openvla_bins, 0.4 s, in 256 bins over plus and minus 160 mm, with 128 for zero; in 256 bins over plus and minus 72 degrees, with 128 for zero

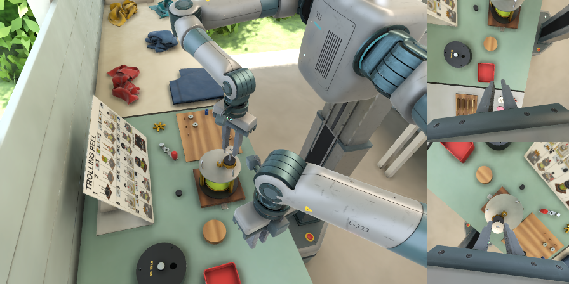R 57 21 875, -3 67 74, -76 -50 42, 32. L 102 229 618, -3 67 74, 88 -33 33, 19. Base. Camera 874, 3 -67 -74

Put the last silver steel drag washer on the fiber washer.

129 134 134 128 128 128 1 128 128 128 128 128 128 38 128 128 128
